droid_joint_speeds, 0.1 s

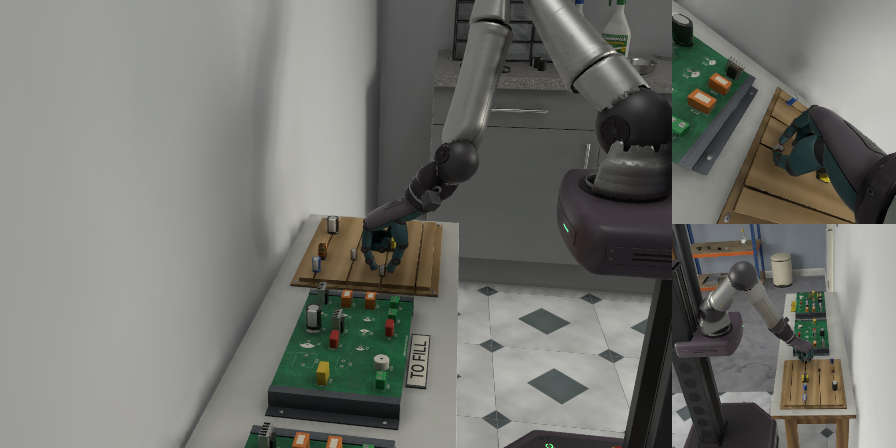R joints 42 51 41 132 29 -40 -50, 454 -10 23, 3 0 -100, 100 -7 4, 6, tips 15 31 124, 15 62 125, 7 43 74, -10 40 66, -21 39 60. Torso joints 643. Base. Camera 347 1111 586, 15 -91 -39, -99 -17 -1

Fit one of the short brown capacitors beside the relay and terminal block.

[0.00, 0.00, 0.00, 0.00, 0.00, 0.00, 0.00, 0.99, 0.000, 0.000, 0.000, 0.001, -0.009, 0.000, 0.000, 0.000, 0.000, 0.000, 0.000, 0.000, 0.000, 0.000, 0.000, 0.000, 0.000, 0.000, 0.00]
